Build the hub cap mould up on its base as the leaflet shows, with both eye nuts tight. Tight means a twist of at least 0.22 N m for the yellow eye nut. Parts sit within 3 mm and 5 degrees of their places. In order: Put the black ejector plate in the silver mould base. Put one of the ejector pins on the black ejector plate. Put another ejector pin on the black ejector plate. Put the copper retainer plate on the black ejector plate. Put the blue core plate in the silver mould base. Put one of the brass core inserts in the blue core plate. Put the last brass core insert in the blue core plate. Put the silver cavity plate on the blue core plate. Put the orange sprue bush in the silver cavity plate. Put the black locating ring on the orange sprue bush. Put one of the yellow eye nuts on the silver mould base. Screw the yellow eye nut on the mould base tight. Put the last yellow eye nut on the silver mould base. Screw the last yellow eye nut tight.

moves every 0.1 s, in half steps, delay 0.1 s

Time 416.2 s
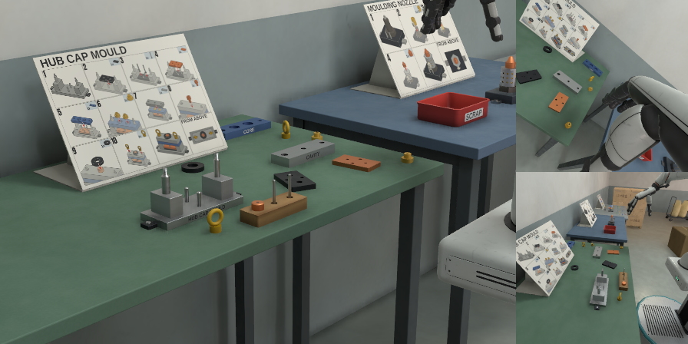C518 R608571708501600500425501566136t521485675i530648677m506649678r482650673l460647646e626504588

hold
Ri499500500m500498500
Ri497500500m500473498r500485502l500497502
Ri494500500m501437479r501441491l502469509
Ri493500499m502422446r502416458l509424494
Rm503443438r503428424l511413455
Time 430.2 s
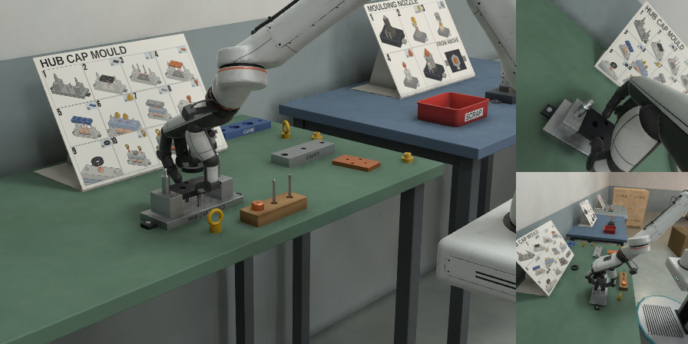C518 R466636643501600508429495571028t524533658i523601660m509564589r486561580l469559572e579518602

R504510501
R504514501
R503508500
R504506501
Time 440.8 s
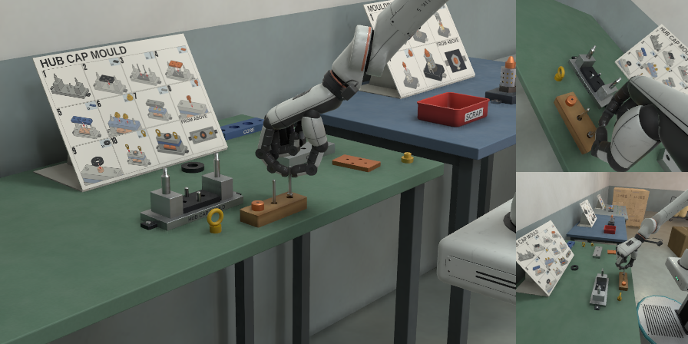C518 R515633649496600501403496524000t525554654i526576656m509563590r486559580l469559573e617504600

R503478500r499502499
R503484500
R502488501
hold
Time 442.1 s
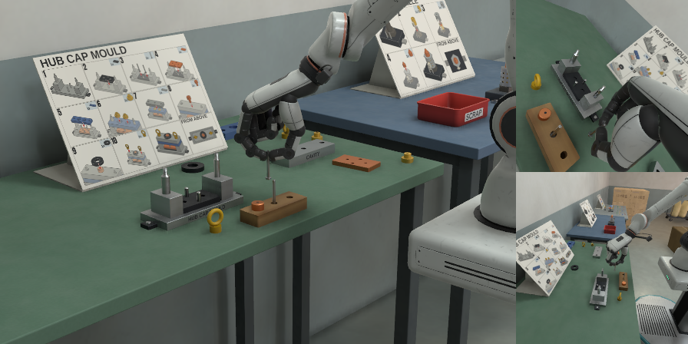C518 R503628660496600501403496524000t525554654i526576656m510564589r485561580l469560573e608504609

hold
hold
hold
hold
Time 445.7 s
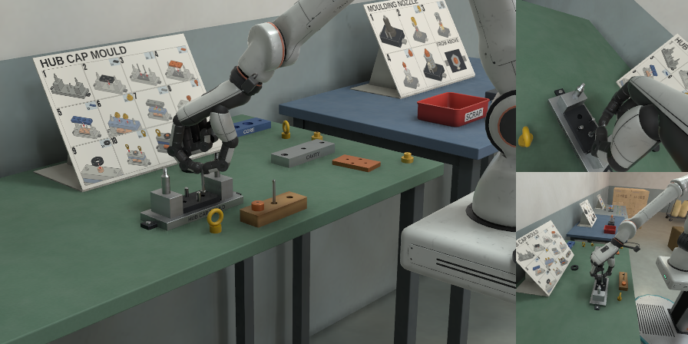C518 R472632650498600498403498525000t525554654i526576656m510564589r485561580l469560573e586509617

R502502501
R500502503
R500502503
R500502503
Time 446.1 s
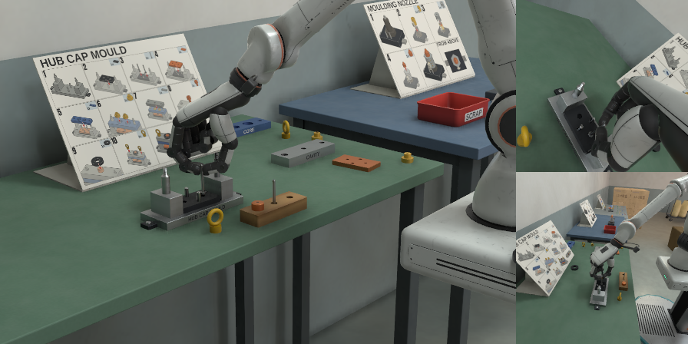C518 R472632650498600498403498524000t525554654i526576656m510564589r485561580l469560573e585509617

R502502501
R502502501
R503502500
R503502500
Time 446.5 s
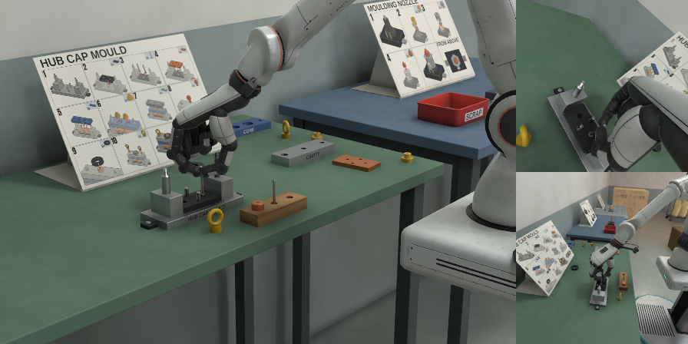C518 R472633650498600498403498525000t525554654i526576656m510564589r485561580l469560573e585509618

R504502498
R504502498
R503502500
R503502500
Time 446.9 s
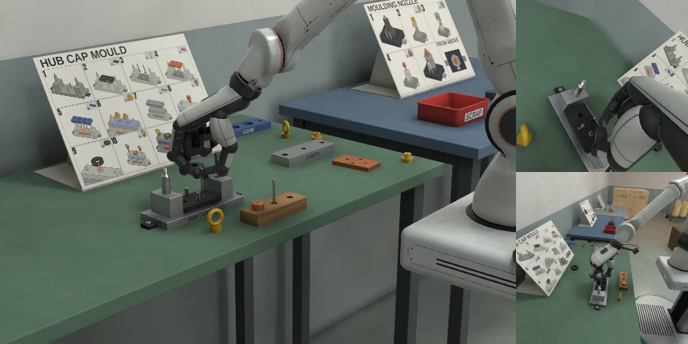C518 R472634650498600498403498525000t525554654i526576656m510564589r485561580l469560573e584509618

hold
hold
Rt500503499i500498500
Rt500500501i500499500
Rt500499500i500501500
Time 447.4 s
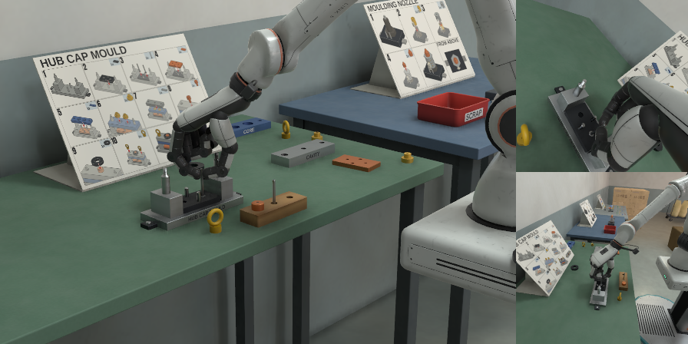C518 R472635650498600498403498525000t525554654i526576656m510564589r485561580l469560573e584509618

Rt500498500i500502500
Rt500498499i500503499
Rt500497500i499503500
Rt500494500i499507500m500498506r500497504l501497503
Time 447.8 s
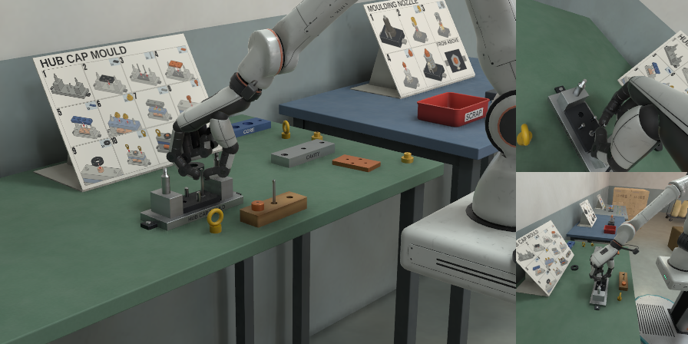C518 R472635650498600498403498525000t524552654i526579656m510564589r485561580l469560573e584509618

Rt500496501m500499508r501496505l500498504
Rm499499508r500499507l501497508
Ri500502501m499500509r500499505l501499505
Rm500500503
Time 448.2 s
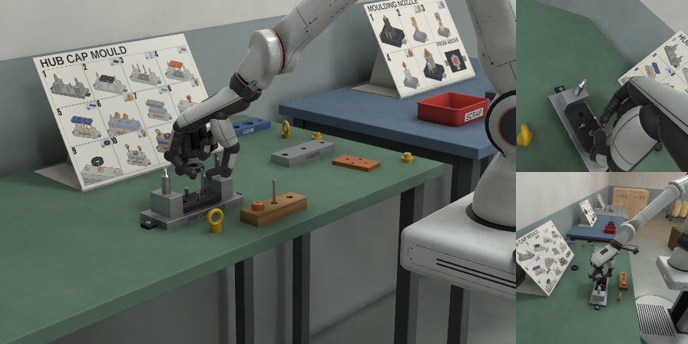C518 R472635650498600498403498525006t524547654i525585656m509563596r486558585l469557577e584509618

Rm500500503r500500503l500500502
Rm500500503r500500503l500500502
Rm500500503r500500503l500500502
Rm500500503r500500503l501500502
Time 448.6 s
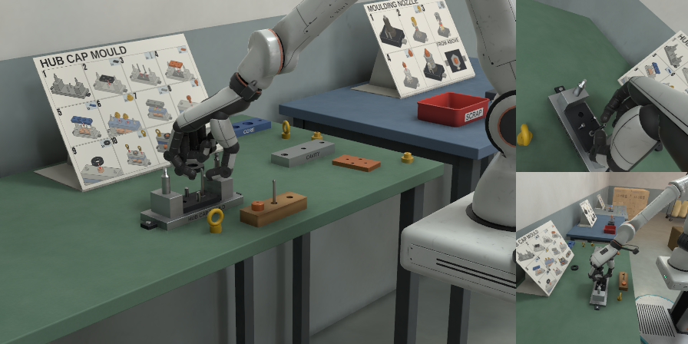C518 R472635650498600498403498525006t524547655i525587657m509562601r486558589l469556581e584509618

R503494500m500500503r500500503l501500502
R503486500
R502474501l501499501
R502464501
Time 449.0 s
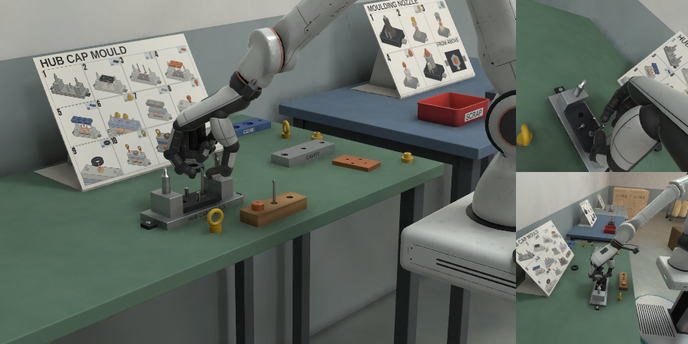C518 R472634650498600498403498524006t524547655i525587657m509562605r486558593l470556584e585509618

R503464502
R503474500r500500501
R502482501
hold
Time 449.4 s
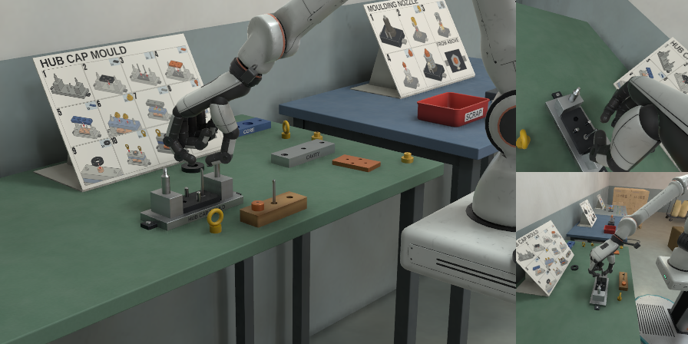C518 R472627650498600498403498525006t524547655i525587657m509562606r486557593l470555584e588508616

hold
hold
R503492500500504500500t500499500i499501500
R503482500500506500500
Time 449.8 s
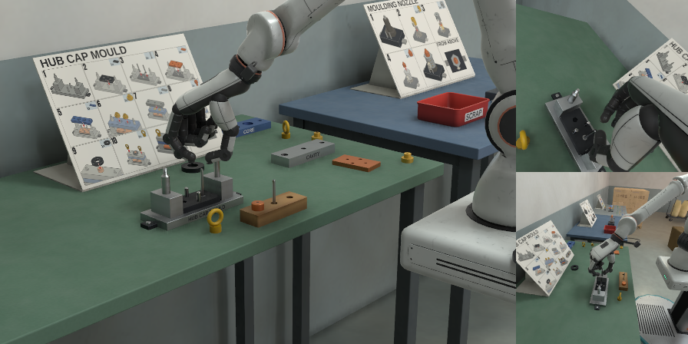C518 R472626650498600498403498525006t524547655i525587657m509562606r486557594l470555584e588508616

R503468500500510500500
R503456500500516500500
R507448498500522500500
R511444496500526500500
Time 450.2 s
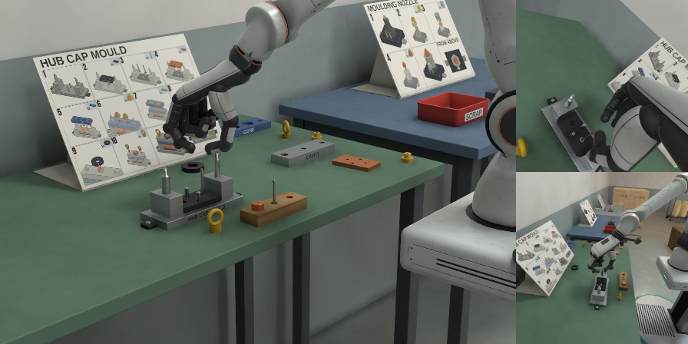C518 R472620650497600498406498533007t524546655i525588657m509562606r486557594l470555584e592507614

R525446494503532500500
R540456488503536500500
R553480483501538498500
R559504483502538497500
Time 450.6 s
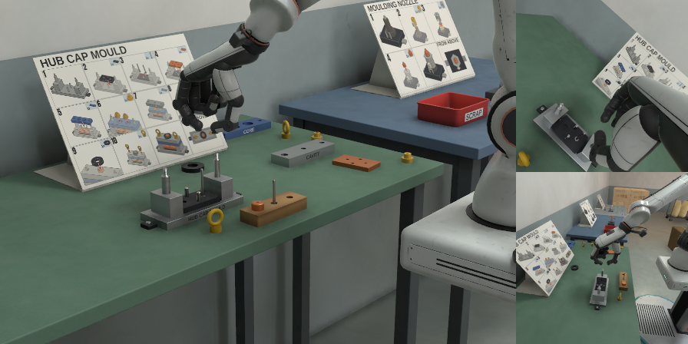C518 R477609649496600499416497554007t524546655i525588657m509562606r486557594l470555584e601504610

R568524482502542497500
R573534478502548497500
R576542478502550497500
R576548478502550497500
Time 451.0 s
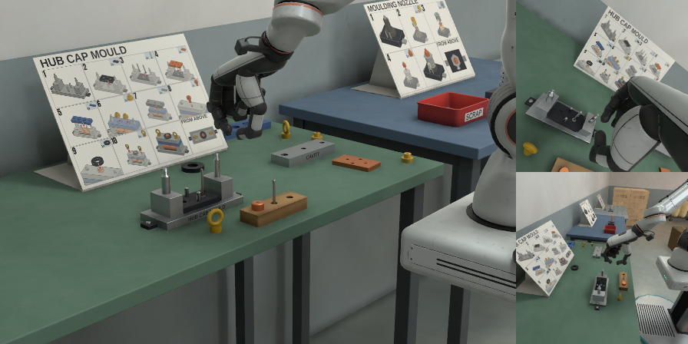C518 R491613645496600501438497578007t524546655i525588657m509562606r486557594l470555584e609504607

R570550478501544496500
R560548481501536496500
R543542488501524496500
R523532493499512494500
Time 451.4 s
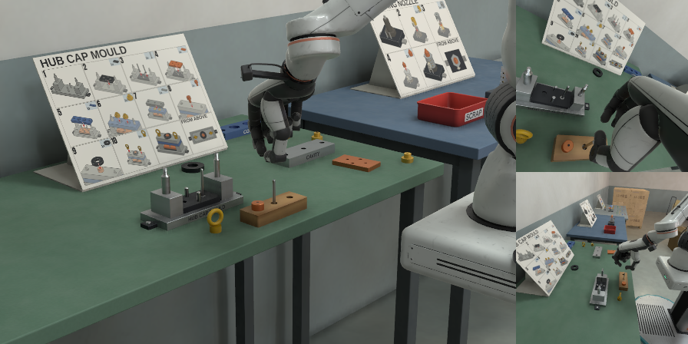C518 R505623641497600504467495594007t524546655i525588657m509562606r486557594l470555584e610504606

R510518497498506496500
hold
hold
R503510502
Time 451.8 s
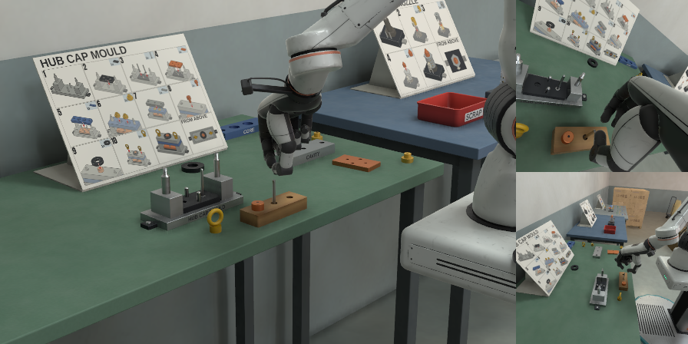C518 R508627640498600504473496596007t524546655i525588657m509562606r486557594l470555584e607504606

R503524502
R503536502501500498500
R503540502
R502530501
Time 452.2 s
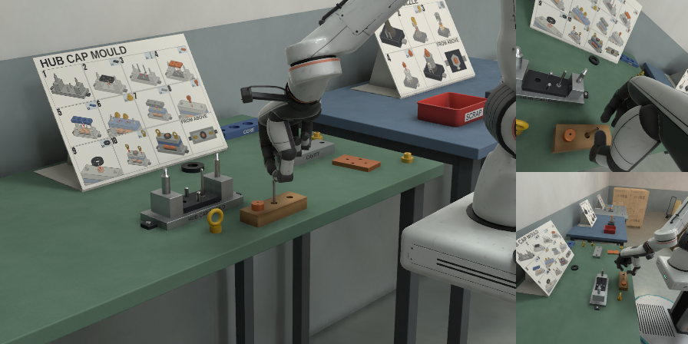C518 R508632640499600504473496596007t524546655i525588657m509562606r486557594l470555584e603504606

R503518500
hold
R502502501
hold
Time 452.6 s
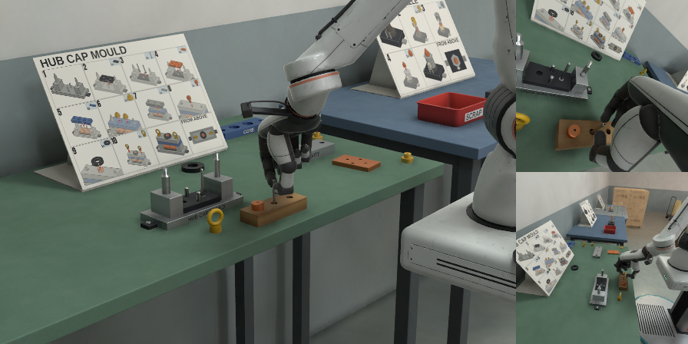C518 R508637640500600504473496596007t524546655i525588657m509562606r486557594l470555584e599505606

hold
R500498500t500503500i500496500
Rt500505500i501494500
R500498500t500505500
Rt500504500i501494499
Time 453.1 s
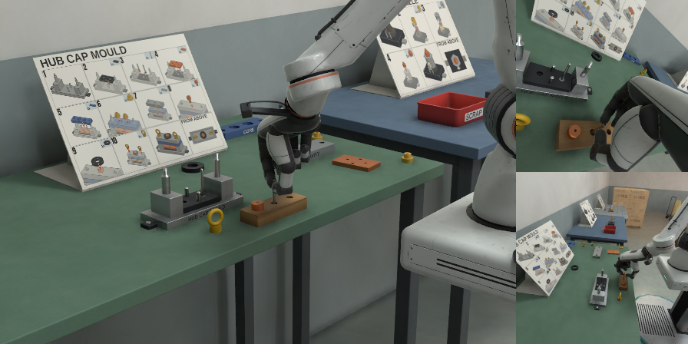C518 R508637640499600504473496596002t524550655i525584657m509562606r486557594l470555584e599505606

Rt500503500i501494499
Ri500494500
Rt500503500i500495500
R502496501t500500499i500500499
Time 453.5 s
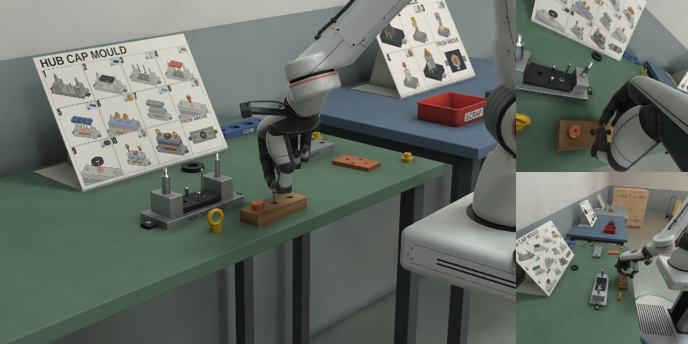C518 R508637640499600504473496596000t524553655i526578657m509562606r486557594l470555584e599505606

R502492501t500502498i500498498m500500498r500500498l500500499
R502486501t501504497i501496497m500499495r500500496l500500496
R503480500t501505498i501495498r500500496l501500496
R503474500m500500495r500500496l501501496
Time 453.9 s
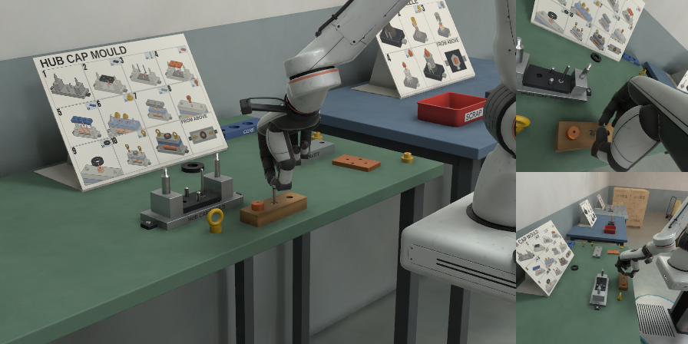C518 R508635640499600504473496596000t524553654i526577656m509562602r486557591l470555582e600504606

R502472501t501505499i501495498m500500495r500500496l501501496
R502476501r500500496
R502482501m500500496r500501496l501501497
R502486501m500500496r500501496l500501497
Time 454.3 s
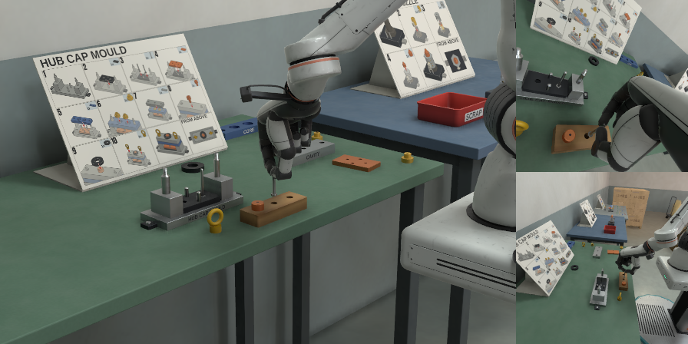C518 R508630640499600504473496596000t525554654i527576656m509561597r486557586l470556578e604504606

R503492500
Ri501494497m500500496r499501496l500501497
hold
Rm500501497r499501497l500501498
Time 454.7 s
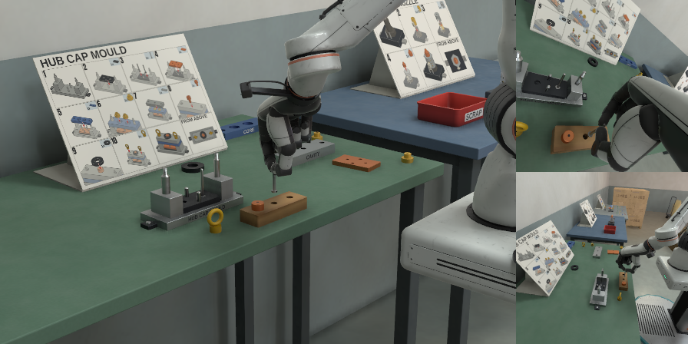C518 R508628640499600504473496596000t525554654i527576656m509562592r486558582l470558574e606504606

hold
R502498501m500502498r500502498l500501499
R500498503
hold
hold
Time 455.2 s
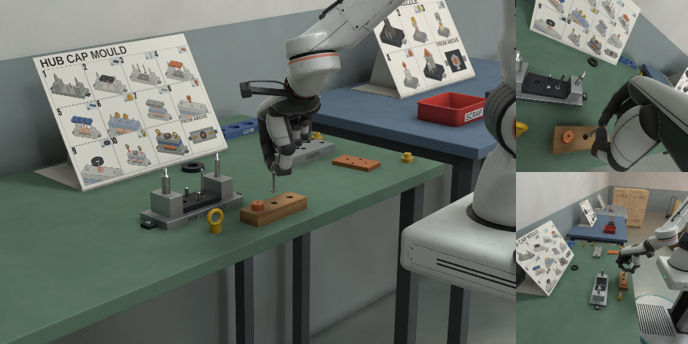C518 R508628640499600504473496596000t525554654i527576656m509564589r486560580l469559572e606504606

hold
R497490500
R487482500
R463478502
R439482503
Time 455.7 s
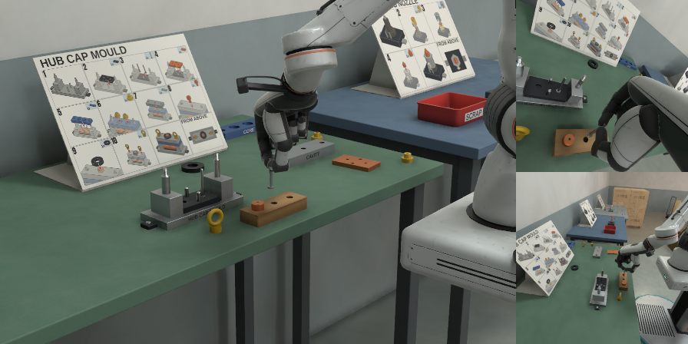C518 R505626640499600504473496596000t525554654i527576656m509564589r486560579l469559572e606504606

R421486504
R409486503
R405490502502500501500
R402494502
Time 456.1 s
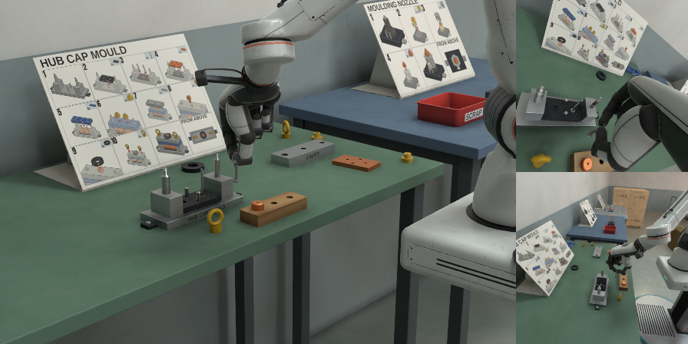C518 R487623641500600504473496596000t525554654i527576656m509564589r486560579l469559572e592506606

R406502503
R415512502503498502500
R440530502
R468542503
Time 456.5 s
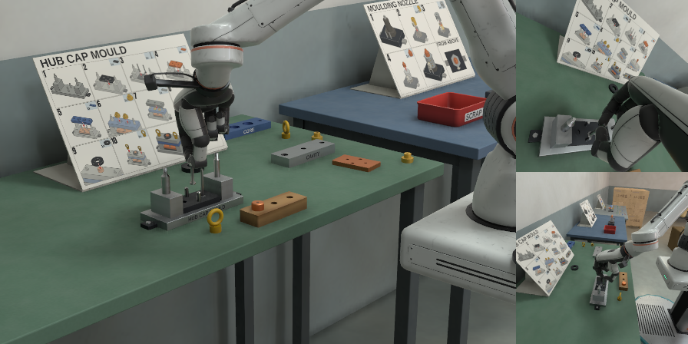C518 R467625641501600506472495596000t525554654i527576656m509564589r486560579l469559572e574513606

R489538501
R500522500
R504510501
hold
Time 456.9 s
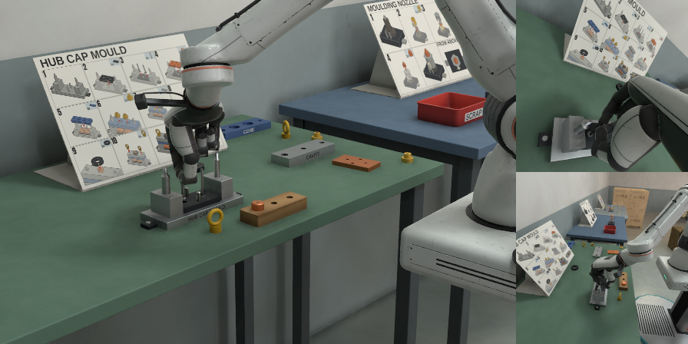C518 R464632641500600506472494596000t525554654i527576656m509564589r486560579l469559572e567516606

hold
R503496500
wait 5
R503498500
R503498500500502500500
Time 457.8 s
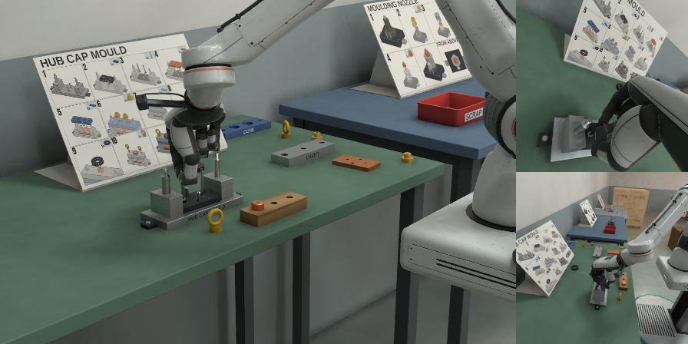C518 R464632641499600506472494596000t525554654i527576656m509564589r486560579l469559572e567516606

R504500501
R503502502
R504504505
R504504505
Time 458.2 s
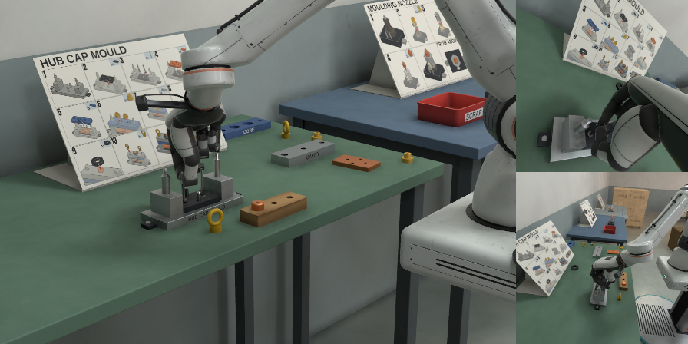C518 R464633641500600506473494596000t525554654i527576656m509564589r486560579l469559572e567517606

hold
R503502500
R502502497
R502504497
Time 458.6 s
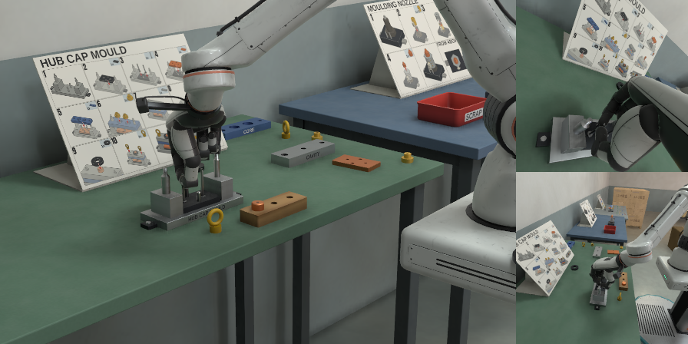C518 R464634642500600506473494596000t525554654i527576656m509564589r486560579l469559572e567517607

R501502498
R503502500
R503498500
hold
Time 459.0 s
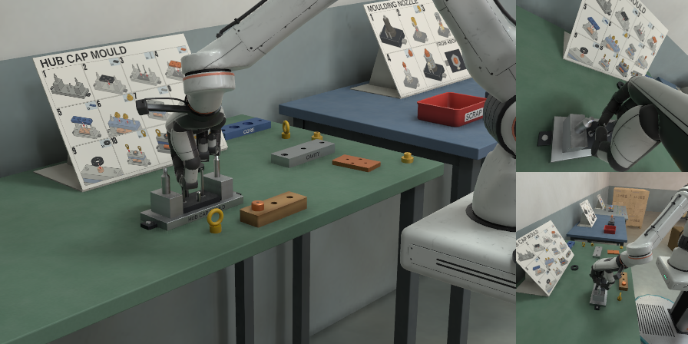C518 R464634641499600506473494596000t525554654i527576656m509564589r486560579l469559572e566517606

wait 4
Rt500503499i500497499
Rt500501500i500499500
Rt500499500i500501500
Rt500498500i500502500
Rt500497500
Rt500497500i500503500
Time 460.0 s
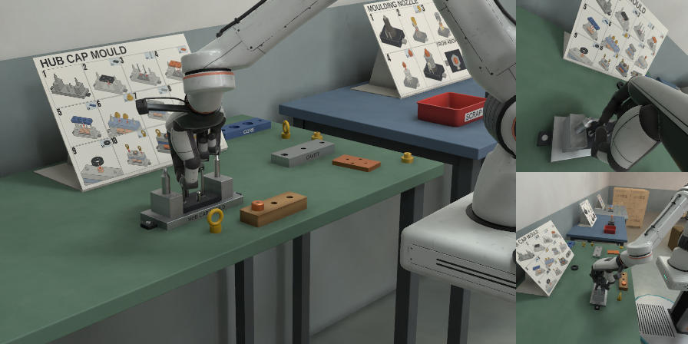C518 R464634641500600506473494596000t524552655i526578657m509564589r486560579l469559572e566517606

Rt500493500i499508500m500499505r500498503l500499502
Rt500496500m500498510r500497509l501497508
Rm500498512r500500507l500499506
Rm499499510r500499504l501499503
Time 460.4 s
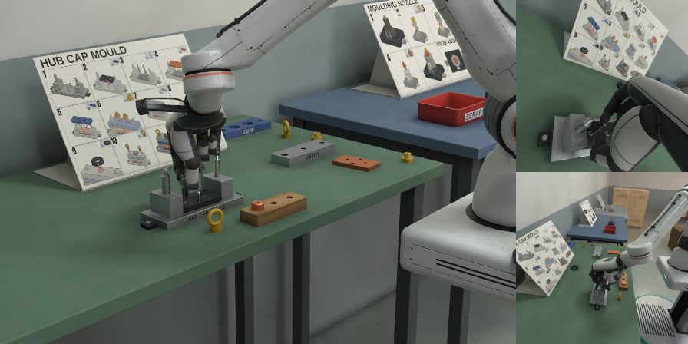C518 R464634641500600506473494596006t524546655i526585657m509562596r486558585l469557577e566517606

Rm500500503r500500503l501498504
Rm500500503r500500503l501498505
Rm500501503r500501505l501498504
Rr500500503l501500503
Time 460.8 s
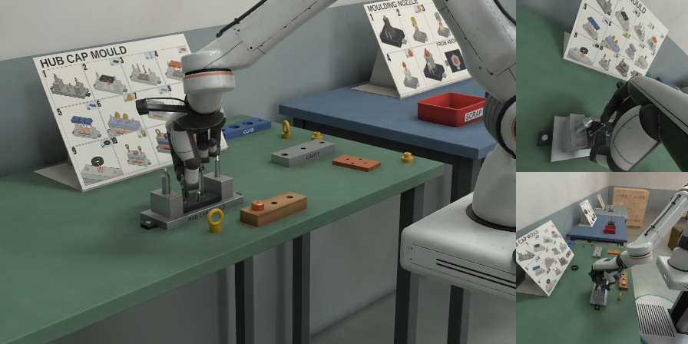C518 R464634641500600506473494596006t524546655i525586657m509561603r486558590l470555582e566517606

Rr500500503
Rr500499502l500501501
hold
R503492500t500495500i499505500
R503482500499502502500t500490500i499510500
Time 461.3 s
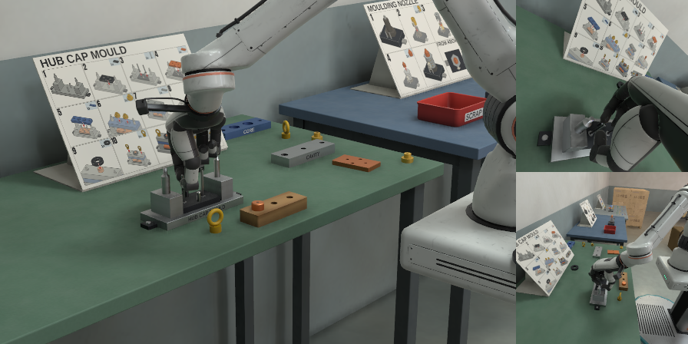C518 R464634641500600506473494596007t524546655i525586657m509562605r486558594l470555584e566517606

R504466501499506502500t499485502i498515501
R508442506498508499500t498487505i497513504
R521430516500510497500
R543440533498514499500
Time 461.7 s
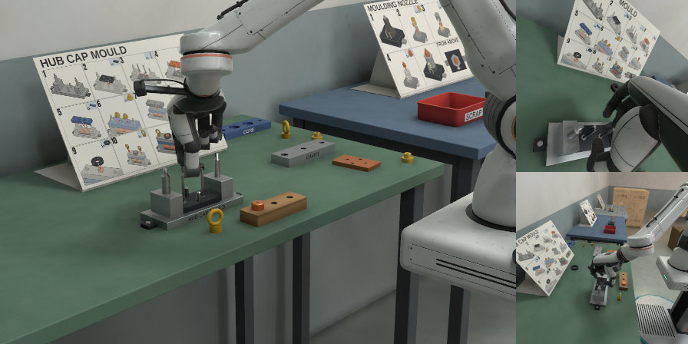C518 R465625642500600505477495597030t523531658i523602660m509562605r486557594l470556584e569515607

R563458549498518499500
R576482562500520497500
R581504565500522497500
R582516564500522497500
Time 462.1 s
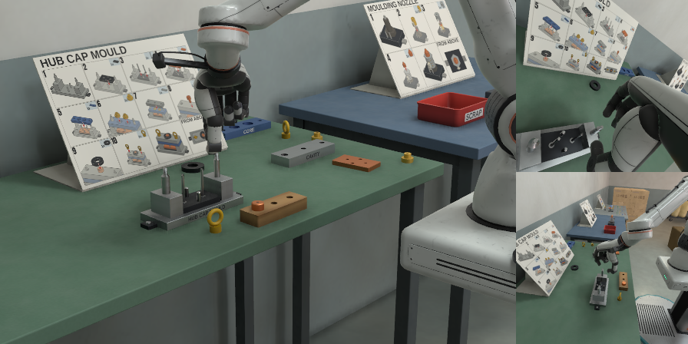C518 R479618653501600504491496599032t522529660i522604661m509562605r486557594l470556584e578511609

R579518561500522497500
R579522564500524497500
R579524564500524497500
R581526563500524497500
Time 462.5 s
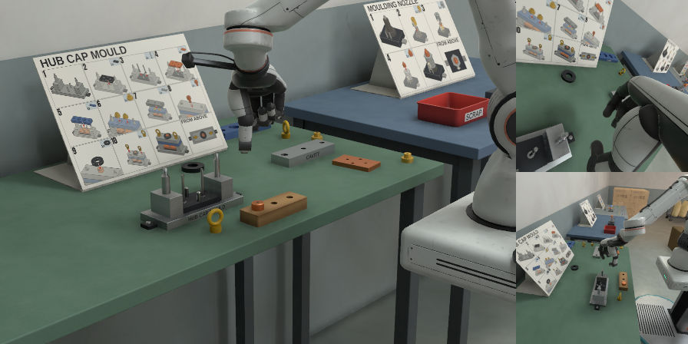C518 R496623667502600503508497600032t522529660i522604661m509562605r486557594l470556584e584509612

R581524563500526497500
R578524563501526498500
R579526564501524498500
R579526561500524497500
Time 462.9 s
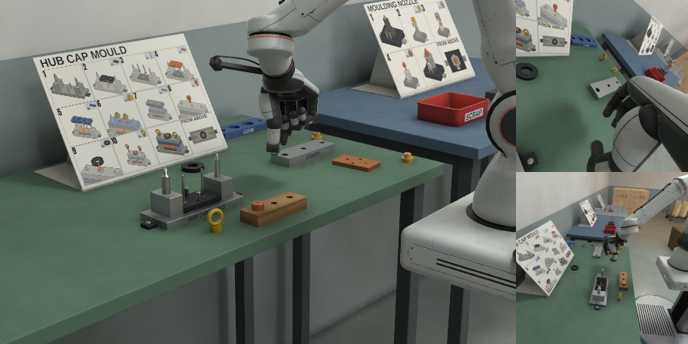C518 R513629682503600501527498596032t522529660i522604661m509562605r486557594l470556584e587508616

R581526563500524497500
R579528561501522496500
R578526563502522497500
R578524563501522498500
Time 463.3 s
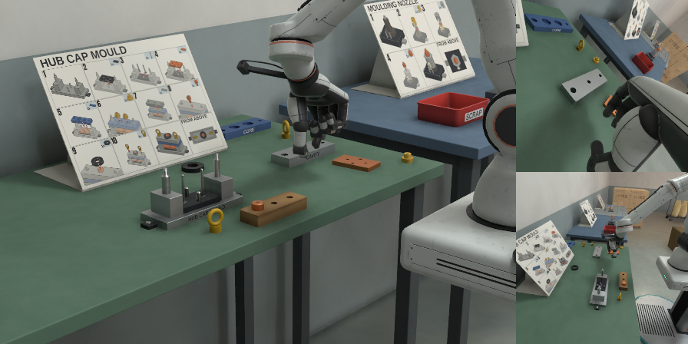C518 R529635695505600499543499590032t522529660i522604661m509562605r486557594l470556584e588508621

R581524563501520498500
R577524560501518498500
R571522555501516498500
R559516548501512498500
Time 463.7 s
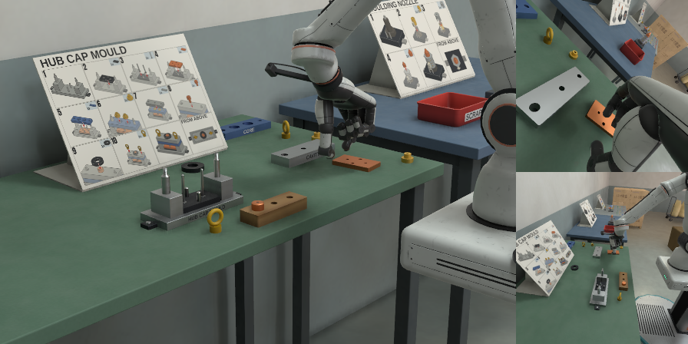C518 R546640709504600497556500583032t522529660i522604661m509562605r486557594l470556584e589510627

R546510536502508497500
R530504523502504497500
R517502513503502500500
hold
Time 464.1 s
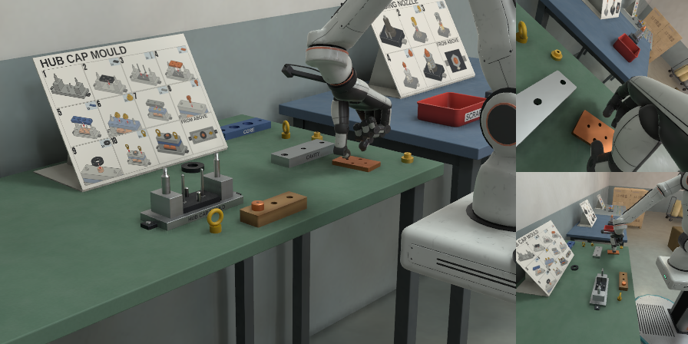C518 R555642716505600497560500580032t522529660i522604661m509562605r486557594l470556584e590511631

hold
hold
hold
hold
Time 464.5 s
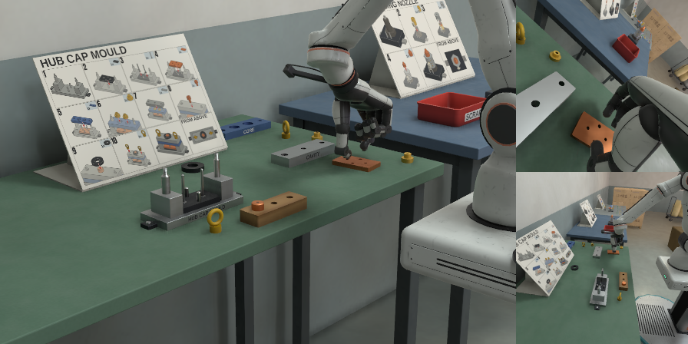C518 R555642717505600498560499580032t522529660i522604661m509562605r486557594l470556584e590511632

R501500498
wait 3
R500500500
R498502499
R497502498
R497504498501500498500
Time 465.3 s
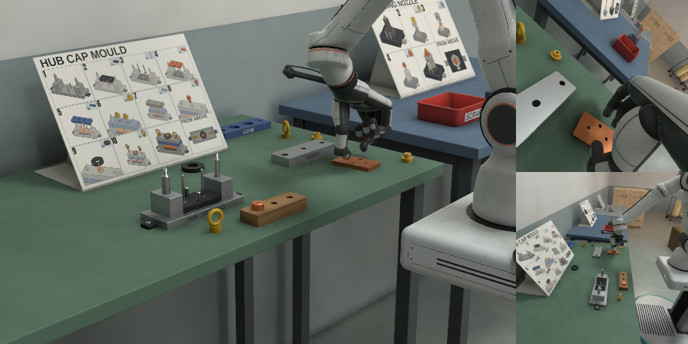C518 R555643717505600498560499580032t522529660i522604661m509562605r486557594l470556584e589511632

R496506499
R496508499
R498508499500498500500
R500508500
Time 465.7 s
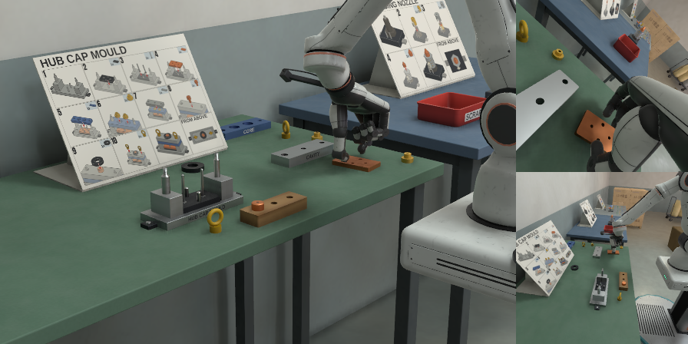C518 R554644717506600498560498580032t522529660i522604661m509562605r486557594l470556584e588512633

R501508498
R501508498
R501508498
R501508498
